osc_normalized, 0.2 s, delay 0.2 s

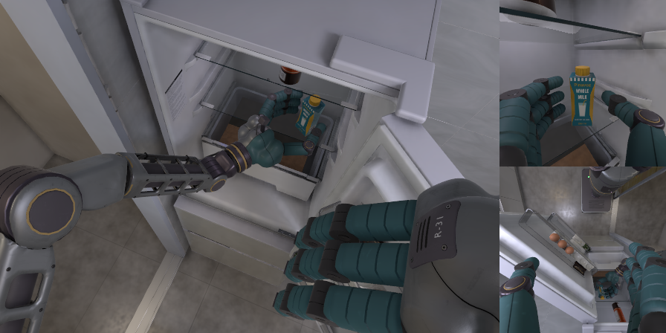R 497 -243 1765, 0 0 -100, 0 100 0, 202, tips 0 -119 232, 37 116 235, 0 116 235, -37 116 235. L 1049 -60 1330, 85 -53 0, -53 -85 0, 87, tips 0 59 232, 37 -56 235, 0 -56 235, -37 -56 235. Camera 404 -85 2126, 46 13 -88, 37 -93 6

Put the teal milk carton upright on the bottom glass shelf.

[0.000, 0.001, 0.000, 0.000, 0.000, 0.000, -1.00, 0.000, 0.000, 0.000, 0.000, 0.000, 0.000, 0.000, 0.000, 0.000, 0.000, 0.000, 0.000, 0.002, 0.004, 0.000, 0.000, 0.000, 0.000, 0.13, 0.000, 0.000, 0.000, 0.000, 0.000, 0.000, 0.000, 0.000, 0.000, 0.000, 0.000, 0.000]
